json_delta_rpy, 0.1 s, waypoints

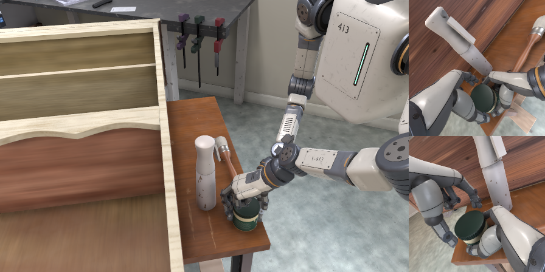R 379 58 29, 42 76 -49, 88 -47 1, 63, tips 14 9 124, 23 90 128, 6 84 126, -10 43 56, -22 42 51. L 379 56 85, -2 0 -100, -81 59 2, 82, tips 15 2 125, 24 -95 125, 7 -95 126, -10 -40 66, -21 -39 59. Camera 686 524 772, -29 -72 -63, -92 39 -2

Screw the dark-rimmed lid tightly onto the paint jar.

{"right": {"position": {"x": 0.0, "y": 0.1, "z": -0.2}, "rotation": {"roll": -0.6, "pitch": -0.1, "yaw": 0.4}, "grip": 0.51, "thumb": {"thumb_x": 2.7, "thumb_y": 45.9, "thumb_z": -11.9}, "index": {"index_x": -0.5, "index_y": -9.3, "index_z": 0.1}, "middle": {"middle_x": 0.1, "middle_y": -24.5, "middle_z": -5.9}, "ring": {"ring_x": -0.1, "ring_y": 0.2, "ring_z": -0.1}, "little": {"little_x": 0.7, "little_y": 0.0, "little_z": 0.9}}, "left": {"position": {"x": 0.0, "y": 0.0, "z": 6.0}, "rotation": {"roll": 0.0, "pitch": -0.2, "yaw": 22.0}, "grip": 0.86, "thumb": {"thumb_x": 0.0, "thumb_y": 0.1, "thumb_z": 0.1}, "index": {"index_x": 0.0, "index_y": -0.5, "index_z": -0.3}, "middle": {"middle_x": 0.0, "middle_y": -0.3, "middle_z": -0.1}, "ring": {"ring_x": 0.0, "ring_y": 0.0, "ring_z": -0.2}, "little": {"little_x": 0.2, "little_y": 0.0, "little_z": 0.2}}}
